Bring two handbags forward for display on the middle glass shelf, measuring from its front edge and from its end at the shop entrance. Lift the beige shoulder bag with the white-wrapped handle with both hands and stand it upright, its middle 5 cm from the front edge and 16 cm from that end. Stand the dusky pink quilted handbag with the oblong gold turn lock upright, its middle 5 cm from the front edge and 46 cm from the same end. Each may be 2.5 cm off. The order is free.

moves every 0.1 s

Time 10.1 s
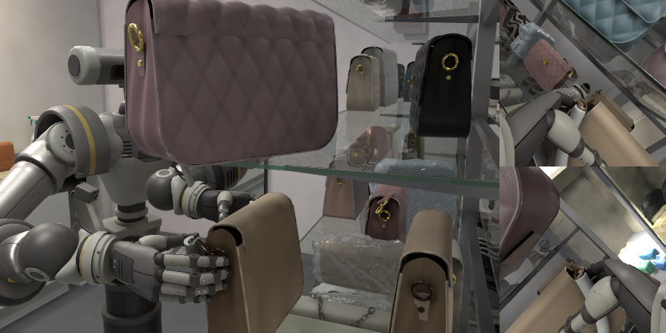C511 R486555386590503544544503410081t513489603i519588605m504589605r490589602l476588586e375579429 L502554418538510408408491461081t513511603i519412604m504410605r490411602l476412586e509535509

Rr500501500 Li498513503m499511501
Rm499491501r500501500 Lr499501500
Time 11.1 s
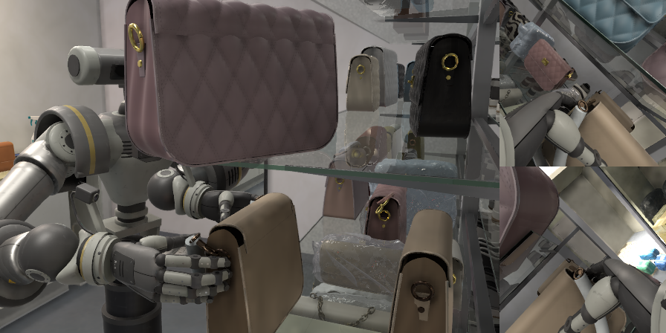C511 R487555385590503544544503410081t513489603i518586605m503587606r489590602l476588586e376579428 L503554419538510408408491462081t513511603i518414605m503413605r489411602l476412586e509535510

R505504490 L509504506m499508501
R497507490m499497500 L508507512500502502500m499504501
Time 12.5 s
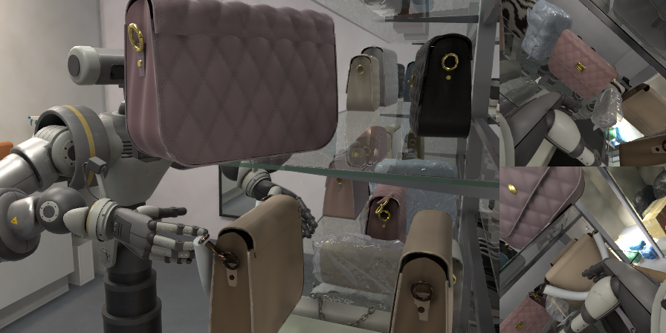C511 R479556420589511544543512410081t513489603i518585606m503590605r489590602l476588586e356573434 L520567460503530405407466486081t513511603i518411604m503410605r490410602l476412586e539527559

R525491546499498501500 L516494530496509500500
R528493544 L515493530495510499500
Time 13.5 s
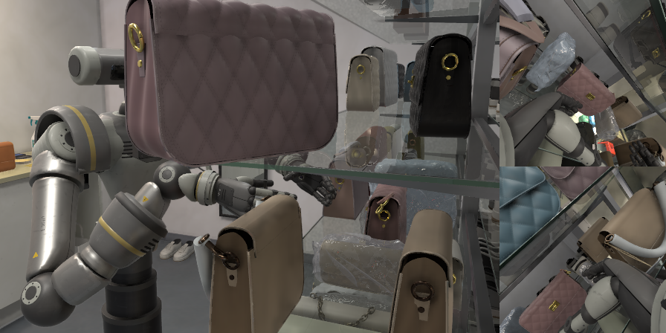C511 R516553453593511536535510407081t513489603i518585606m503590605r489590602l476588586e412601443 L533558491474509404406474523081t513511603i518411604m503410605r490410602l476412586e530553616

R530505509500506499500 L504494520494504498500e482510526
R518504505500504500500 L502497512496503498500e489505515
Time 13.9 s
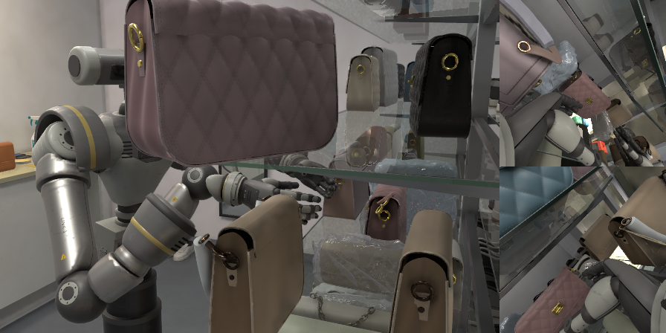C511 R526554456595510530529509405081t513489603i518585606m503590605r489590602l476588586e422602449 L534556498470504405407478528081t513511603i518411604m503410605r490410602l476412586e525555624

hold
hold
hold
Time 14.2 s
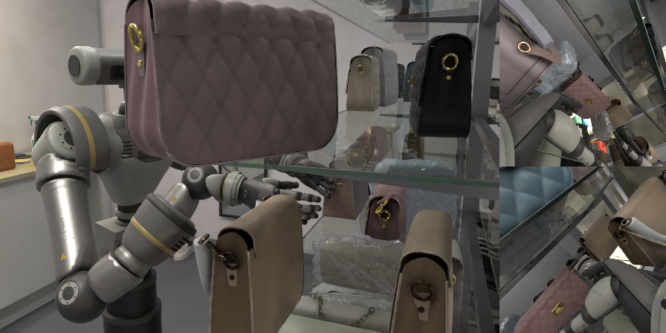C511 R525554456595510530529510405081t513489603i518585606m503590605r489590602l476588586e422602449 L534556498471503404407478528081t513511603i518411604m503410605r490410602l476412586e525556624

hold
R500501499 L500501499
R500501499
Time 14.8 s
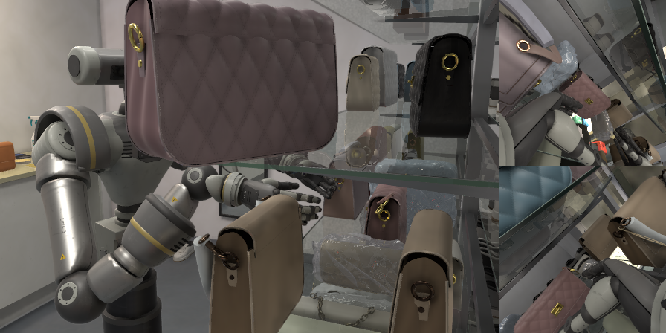C511 R525555456595510530529510405081t513489603i518585606m503590605r489590602l476588586e422602448 L534556497471503404407478528081t513511603i518411604m503410605r490410602l476412586e525556624

Lt514493502i501494498m500497500
Lt540467498i502485492m500486497r499494498l499499499
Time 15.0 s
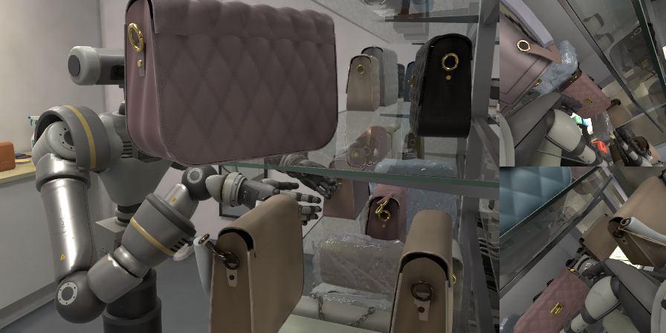C511 R525555456595510530529510405081t513489603i518585606m503590605r489590602l476588586e422602448 L534556497471503404407478528081t520507604i518408603m503409605r490410602l476412586e525556624

Lt550442483i504475483m500473490r498486494l496495497
Lt533425466i504474480m500473488r497480490l493490492
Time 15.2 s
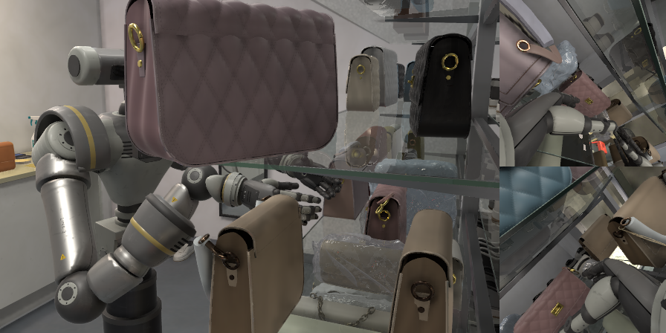C511 R525555456595510530529510405081t513489603i518585606m503590605r489590602l476588586e422602448 L534556497471503404407478528067t560472597i520394595m503390600r488400599l474410585e525556624

Lt498430461i503483486m500476484r497479486l492487488
Lt482454473m500487490r498485489l493488487
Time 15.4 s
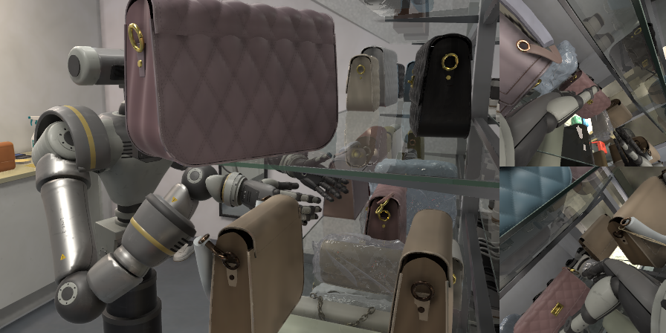C511 R525555456595510530529510405081t513489603i518585606m503590605r489590602l476588586e422602448 L534556497471503404407478528033t561426570i522384587m503376591r486387590l470403579e525556624

Li501496496m500492493r499492493l496493492
Lt490494497i500499498r499494494l498496495
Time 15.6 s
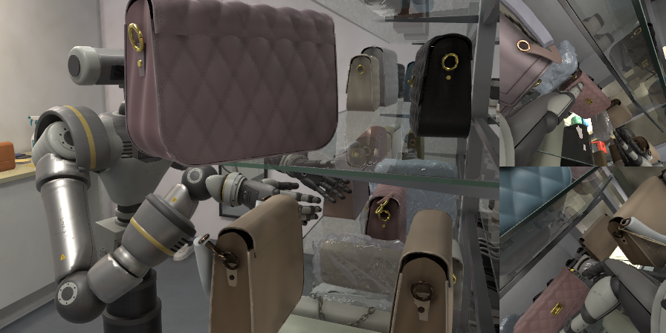C511 R525555456595510530529510405081t513489603i518585606m503590605r489590602l476588586e422602448 L534556497471503404407478528025t550414563i522382585m503372587r486382586l467399575e525556624

R501500499 L501500499500499500500t496498499i500500499l499498497
R507500496500499500500 L506500494500496500500t498499500i500498498
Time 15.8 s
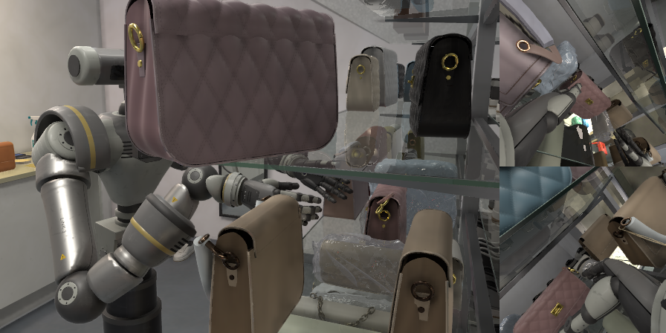C511 R526555455595510530529510405081t513489603i518585606m503590605r489590602l476588586e422602448 L534556497472503404406478527024t547413562i522383585m503371586r485379583l467399575e525556623

R515499492 L512500487501493500500i500497496e507518482
R526499487500498499500 L521500479502489499500
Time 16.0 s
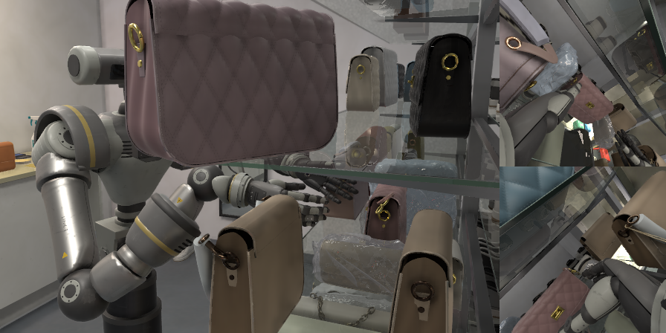C511 R530554453595510531530509405081t513489603i518585606m503590605r489590602l476588586e423601448 L538556493478504403405478521025t547413563i522380583m503371586r485379582l467399575e526560620

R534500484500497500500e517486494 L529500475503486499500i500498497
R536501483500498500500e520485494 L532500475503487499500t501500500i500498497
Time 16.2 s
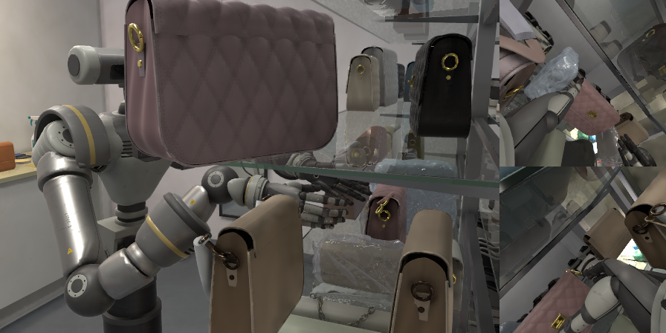C511 R538554449594510533532509406081t513489603i518585606m503590605r489590602l476588586e427598447 L545556488488507401403478510024t547413563i522381583m503371586r485379582l467399575e529565612

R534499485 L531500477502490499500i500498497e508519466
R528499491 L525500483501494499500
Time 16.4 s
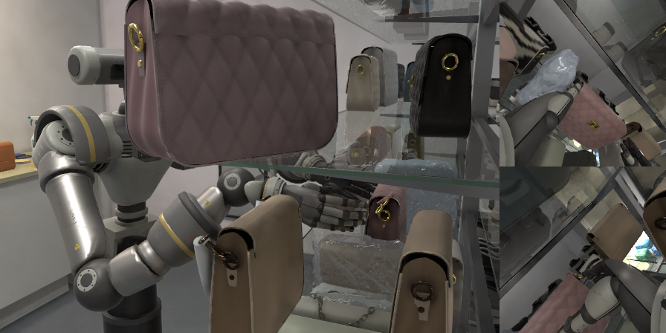C511 R545554446594510533533509406081t513489603i518585606m503590605r489590602l476588586e431595447 L551556483495508400402479504024t548413563i522381584m503371586r485379582l467399574e531569604

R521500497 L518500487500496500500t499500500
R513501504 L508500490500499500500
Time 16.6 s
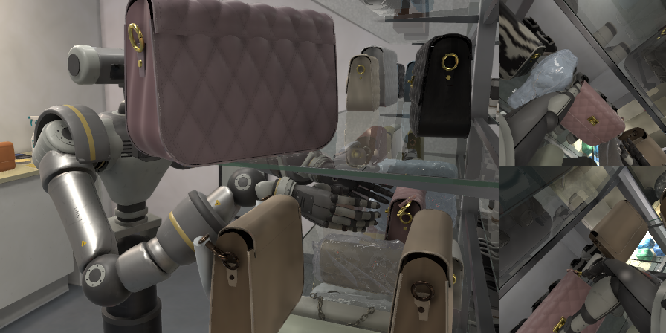C511 R549555446594510533533509406081t513489603i518585606m503590605r489590602l476588586e435594448 L555556480497508400402479501024t547413563i522381584m503371586r485379582l467399574e532570600

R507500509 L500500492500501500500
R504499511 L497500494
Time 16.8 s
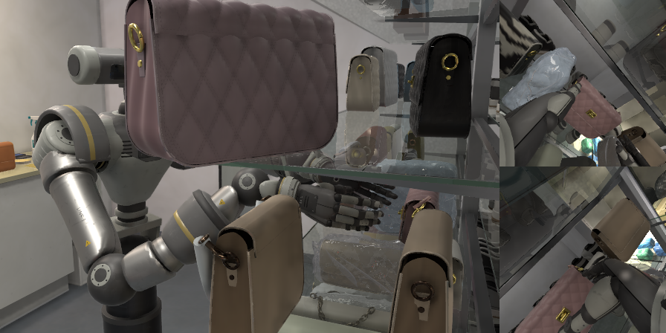C511 R550554448594510533532509406081t513489603i518585606m503590605r489590602l476588586e437594449 L554556479496508400402479502024t547413563i522381584m503371586r485379582l467399574e533571598

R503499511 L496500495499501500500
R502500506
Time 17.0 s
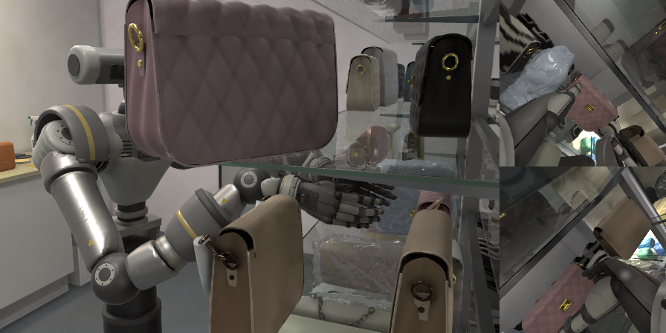C511 R551554451594510533533509406081t513489603i518585606m503590605r489590602l476588586e438594451 L553556478495508400402479503024t547413563i522381584m503371586r485379582l467399574e533571597

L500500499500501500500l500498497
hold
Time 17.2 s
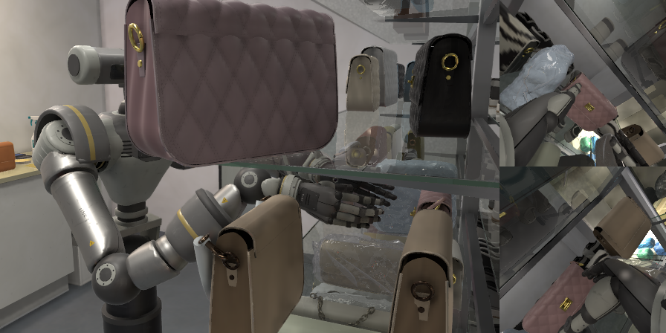C511 R551554451594510533532509406081t513489603i518585606m503590605r489590602l476588586e438594451 L553556478494508400402479504024t547413563i522381584m503371586r485379582l467399574e533571597

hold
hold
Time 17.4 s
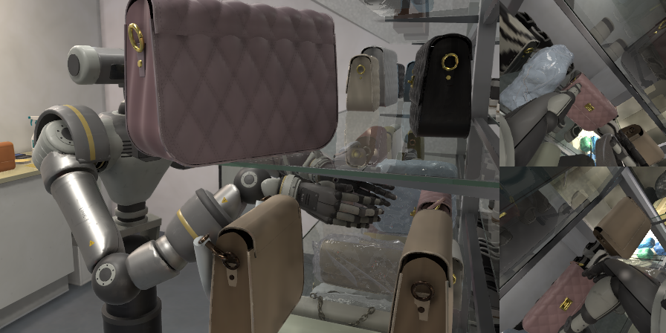C511 R551554451594510533532509406081t513489603i518585606m503590605r489590602l476588586e438594451 L554556478494508400402479504024t547413563i522381584m503371586r485379582l467398574e533571597

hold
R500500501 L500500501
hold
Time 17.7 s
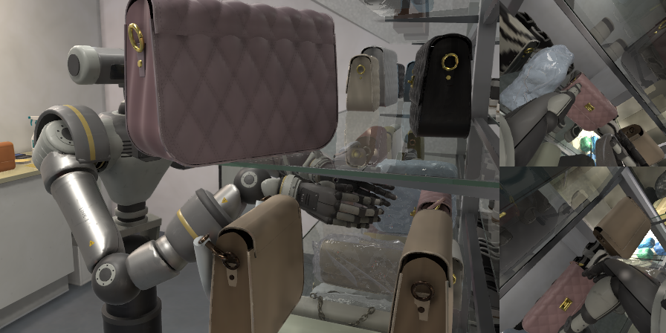C511 R551554451594510533532509406081t513489603i518585606m503590605r489590602l476588586e438594451 L554556478494508400402479504024t547413563i522381584m503371586r485379582l467398574e533571597

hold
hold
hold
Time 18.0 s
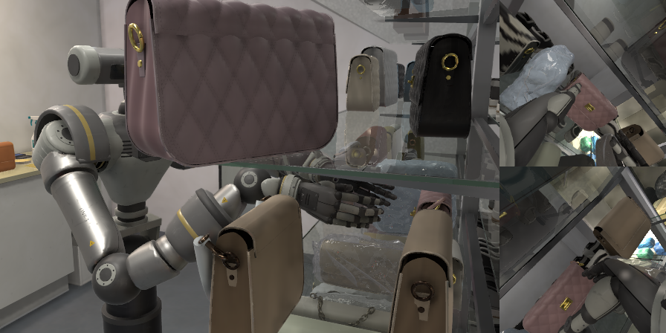C511 R551554451594510533532509406081t513489603i518585606m503590605r489590602l476588586e438594451 L554556478494508400402479504024t547413563i522381584m503371586r485379582l467398574e533571597

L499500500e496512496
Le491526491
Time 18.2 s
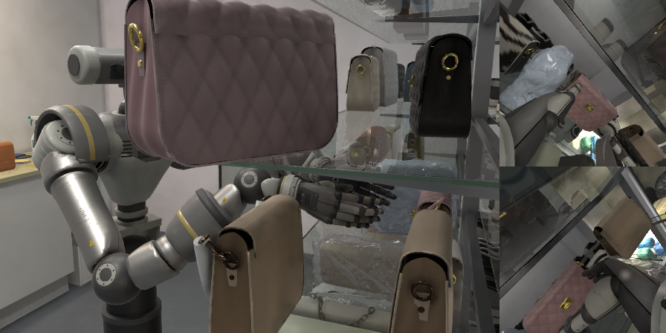C511 R551554451594510533532509406081t513489603i518585606m503590605r489590602l476588586e438594451 L553556478494508400402479504024t547413563i522381584m503371586r485379582l467398574e532573597

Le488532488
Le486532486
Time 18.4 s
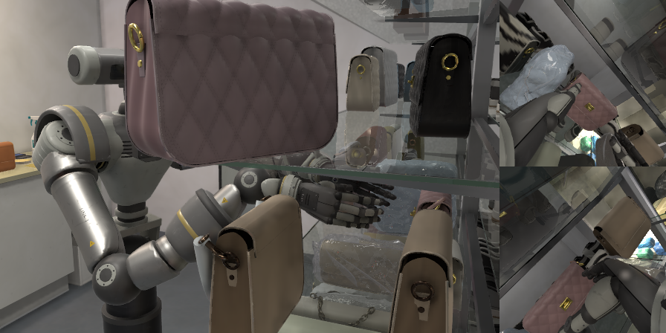C511 R551554451594510533532509406081t513489603i518585606m503590605r489590602l476588586e438594451 L553556478494508400402479504024t547413563i522381583m503371586r485379582l467398573e529580594

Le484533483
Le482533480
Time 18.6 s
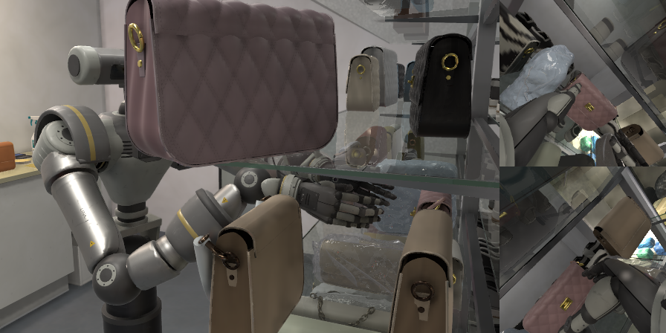C511 R551554451594510533532509406081t513489603i518585606m503590605r489590602l476588586e439594451 L553556478494508400402479504025t547413563i522381583m503371586r485379582l467398573e526587591

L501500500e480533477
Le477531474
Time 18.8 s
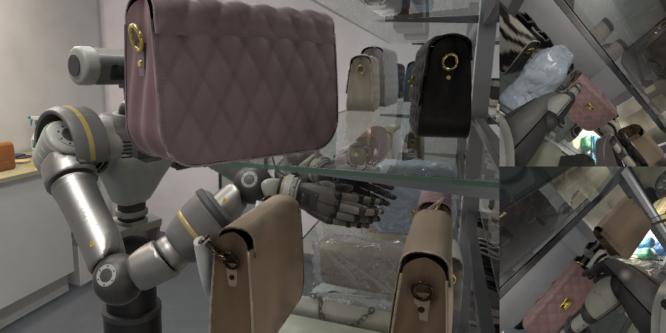C511 R551554451594510533532509406081t513489603i518585606m503590605r489590602l476588586e439595451 L553556478494508400402479504025t547413563i522381583m503371586r485379582l467398573e522594586

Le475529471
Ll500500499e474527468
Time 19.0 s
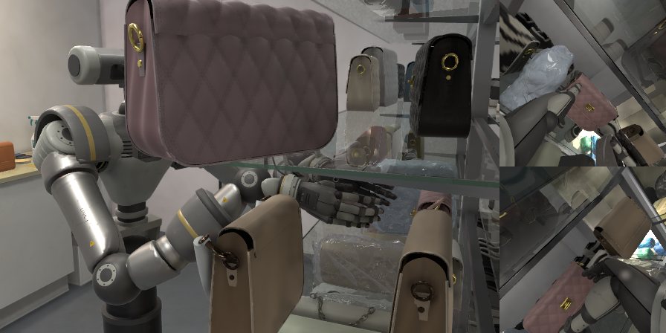C511 R551554451594510533532509406081t513489603i518585606m503590605r489590602l476588586e438594451 L553556478494508400402479504025t547413563i522381583m503371586r485379582l467398573e516600580

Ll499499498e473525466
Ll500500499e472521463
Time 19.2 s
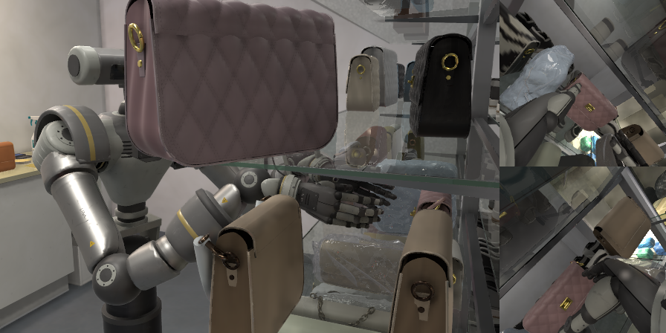C511 R551554451594510533532509406081t513489603i518585606m503590605r489590602l476588586e439595451 L553556478494508400402479504025t547413563i522381583m503371586r485379582l467399574e511606572

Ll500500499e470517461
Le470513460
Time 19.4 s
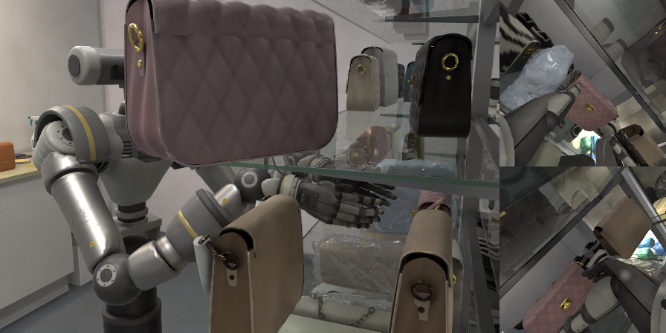C511 R551554451594510533532509406081t513489603i518585606m503590605r489590602l476588586e439594451 L553556478494508400402479504025t547413563i522381583m503371586r485379582l467399575e504610564

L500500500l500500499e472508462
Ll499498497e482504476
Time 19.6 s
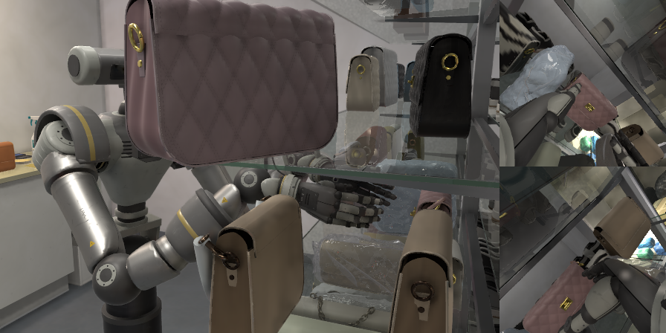C511 R551554451594510533532509406081t513489603i518585606m503590605r489590602l476588586e439594451 L553556478494508400402479504025t547413563i522380583m503371586r485379582l468400576e498612556

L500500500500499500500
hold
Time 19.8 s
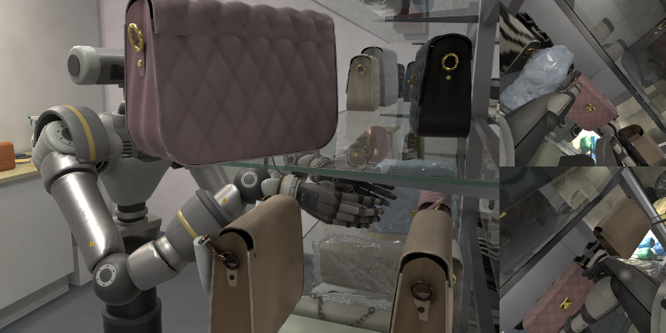C511 R551554451594510533532509406081t513489603i518585606m503590605r489590602l476588586e438594451 L553556478494508400402479504025t547413563i522380583m503371586r485379582l467400576e496612554

hold
hold
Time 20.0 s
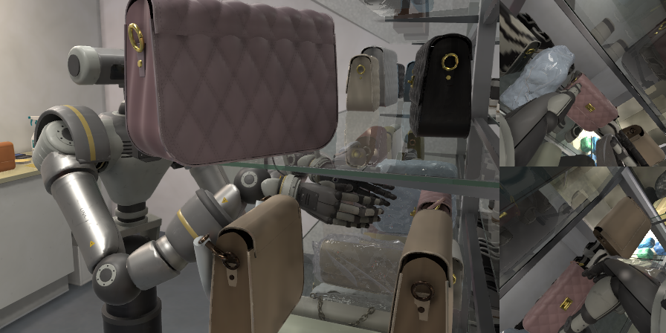C511 R551554451594510533532509406081t513489603i518585606m503590605r489590602l476588586e438594451 L553556478495508400402479504025t547413563i522380583m503371586r485379582l467400575e496612554

R503501498499501500500e501497497 L503501499499498497500l500497496e501501505
R505501496499503499500e502495497 L505502498498497495500
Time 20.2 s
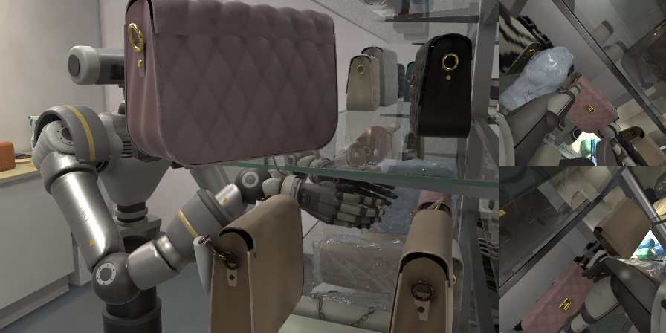C511 R552555450594510532531509405081t513489603i518585606m503590605r489590602l476588586e439594450 L554556478497507400402482502025t547413563i522380583m503371586r485379582l467399575e496612554

R506500494499504499500e503496499 L505504498497496494500
R506501493499505499500e504497501 L505502497497495492500l499498497e478506483
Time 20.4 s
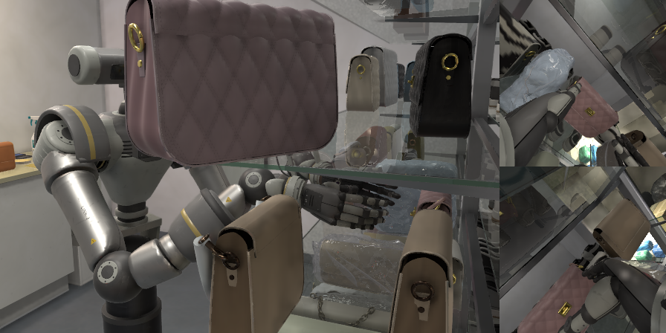C511 R553555449595509529528508404081t513489603i518585606m503590605r489590602l476588586e439593450 L556557477500505400401487499025t547413563i522380582m503371586r485379582l467399574e495613555

R506501494499505498500e505498501 L506501498497495492500e454501448
R506500493499504498500e505498501 L507501498497495493500e438487422
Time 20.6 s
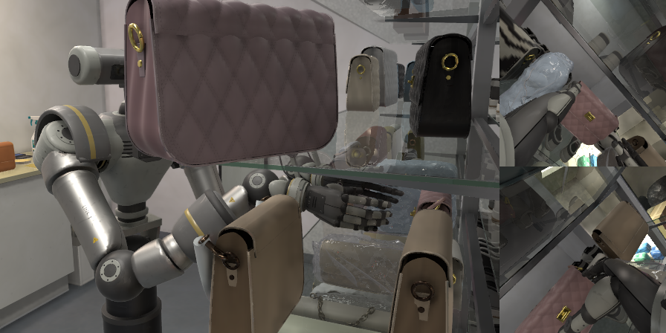C511 R555555447596508525525506403081t513489603i518585606m503590605r489590602l476588586e440593450 L557557477504502400400493496025t547413563i522380582m503371586r485379582l467399574e486614545

R505500493499504499500e504497501 L504506496498495494500e446481436
R506500495499504499500e504497501 L504507496499495494500
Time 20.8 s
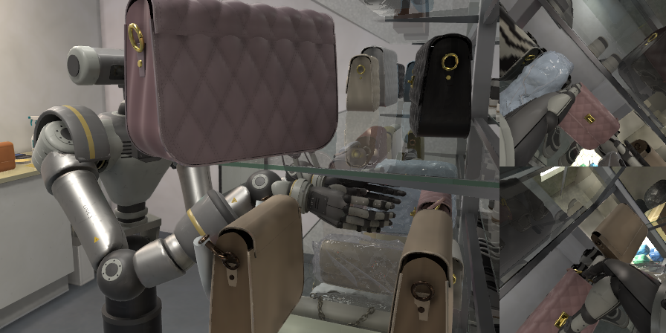C511 R556555446597508522522506403081t513489603i518585606m503590605r489590602l476588586e441592450 L558558476507501400400497493025t547413563i522380582m503371586r485379582l467399574e473610530

R510501495499505499500e506495500 L509506497498494493500e494503502
R514502492499505498500e509494502 L513505495497494492500e503506510
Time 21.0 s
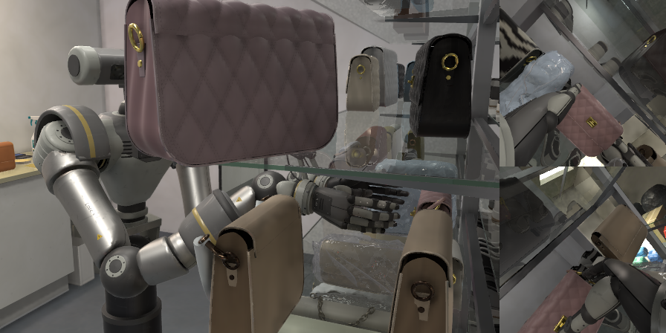C511 R558555444598507519518504402081t513489603i518585606m503590605r489590602l476588586e443591451 L561559475512499401401503488025t547413563i522380582m503371586r485379582l467399574e472610531

R518501488499504498500e513492505 L518503491497495494500i501499498
R522500488500503499500e516489506 L522501488498496496500
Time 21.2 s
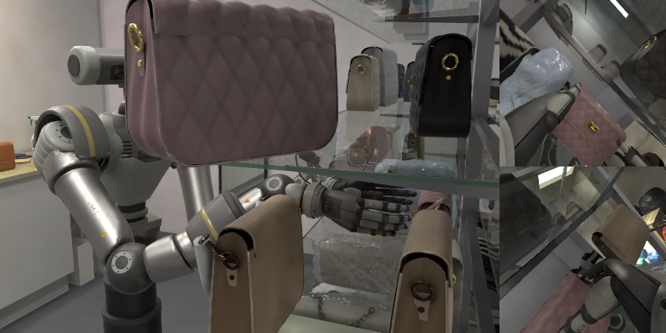C511 R561555442598506517516504401081t513489603i518585606m503590605r489590602l476588586e445589451 L563560473514497401401506485025t547413563i522380582m503371586r485379582l467399574e473611532

R523500491 L523500488499497498500e513491491
R521501494 L520501489i500498498e511490490
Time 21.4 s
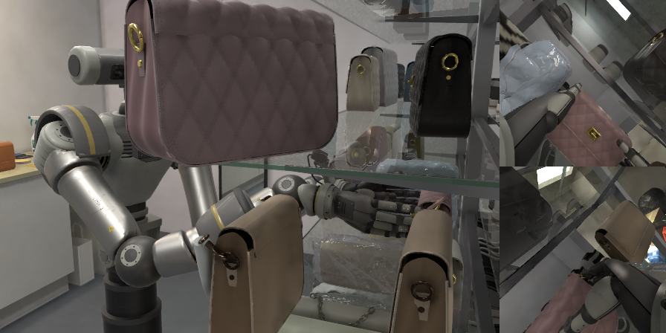C511 R568555440599505515515504401081t513489603i518585606m503590605r489590602l476588586e449586453 L570560470517495402402508483025t547413563i523381583m503371586r485379582l467398574e476609530

R514500500 L510500490e508494495
R508499508 L501499493500501500500e505499501
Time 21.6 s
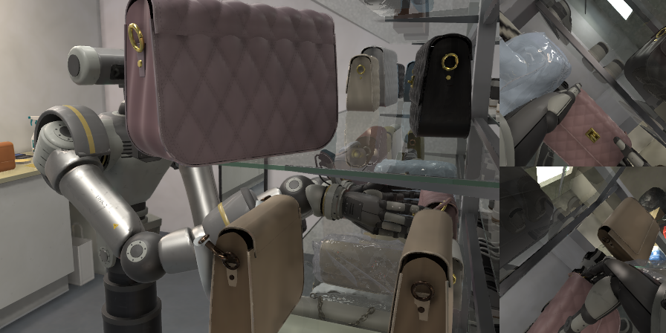C511 R570555440599505515515504401081t513489603i518585606m503591605r489590602l476588586e451585454 L571560468517496402402508483025t547413563i523379581m503371586r485379582l467398573e478607529

R505499512m501498500 L497500495i500498498e503502504
R504499511i500504499 L496500495500502500500m500499499l500499498e503502505
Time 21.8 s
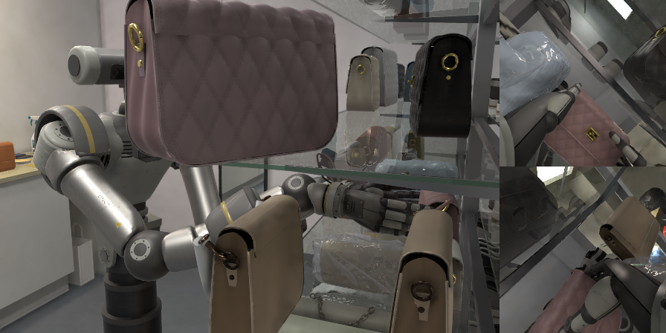C511 R571555442599505515514504401081t513489603i518590604m503590605r489590602l476588586e453585455 L571560468517495401402508483026t547413563i523379581m503370584r485378581l466397572e479608530

R503500509 L496500495m501499499e503501503
Li500501501r500501501l501500499
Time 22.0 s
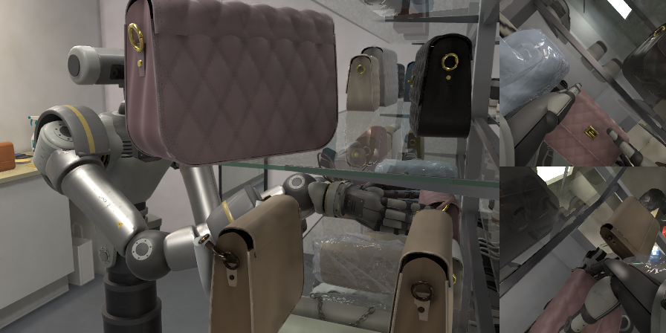C511 R571555443599506514514504401081t513489603i518593603m504593604r489592601l476588586e453585456 L570560467516496401402508484027t547413563i523378580m503369583r485377580l466396571e479608530

Ri500497501m500497501 Li500501501m501501501l501503502
Ri500495502m500496501 Lr500502502l501503502
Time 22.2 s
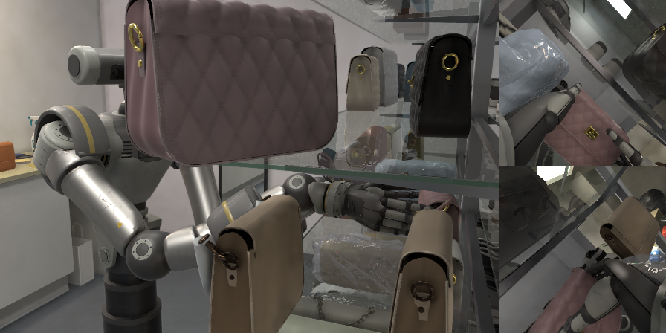C511 R571555443599506514514504401081t513489603i518593603m504593604r489593601l476588586e453585456 L571560467516496401402508483027t547413563i523379581m504369583r485377581l466397572e479608530

Rm500495502r500496501 Li500501501l501500499
R496498507i500494503m500494502 L492498498i500501500m501502501l501500498
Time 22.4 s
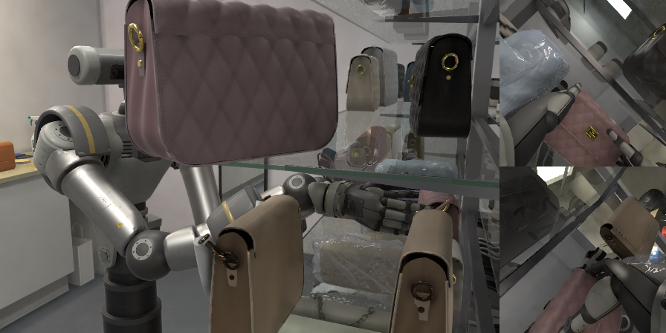C511 R571555443599506514514504401081t513489603i518593603m504593605r489592601l476588586e453585456 L570560468517496401402508483026t547413563i523379581m504369583r485378581l466397572e479608530

R487495510i499493503r500495502 L483494502500504500500i500501501m501503502l501500498
R476493513500498500500i499492503m500493501 L472492507500506500500i500500499m501503503r500502502l501500498
